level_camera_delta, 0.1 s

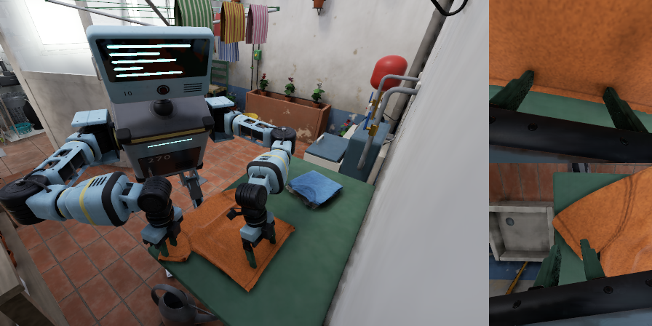R -209 574 408, 0 100 0, 38 0 92, 29. L 76 611 425, 22 96 -18, 62 0 79, 100. Base. Camera 1409, 2 55 84, 100 -3 0

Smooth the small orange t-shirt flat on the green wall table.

L502502497 B500500500
